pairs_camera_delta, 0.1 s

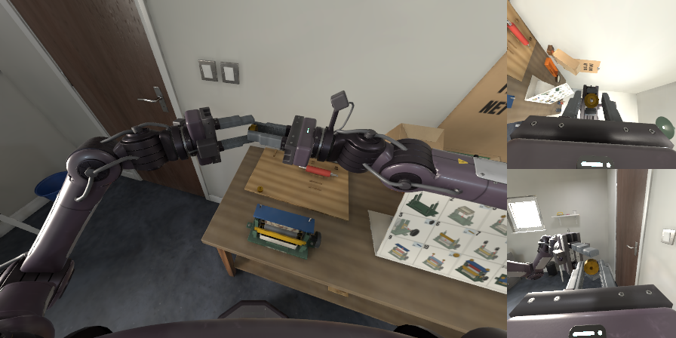R 5 -82 370, -95 -23 22, 32 -69 65, 26. L -11 -87 375, 95 -24 22, 0 -69 -72, 38. Base. Camera 1451, 0 -69 -72

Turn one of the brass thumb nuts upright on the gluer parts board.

R: position x=+0 y=+0 z=+0 rotation rx=+0.1 ry=+0.0 rz=+0.0 grip=-10 | L: position x=-10 y=+2 z=-2 rotation rx=+0.2 ry=-0.2 rz=+0.2 | base forward=+0 left=+0 turn_left=+0.0
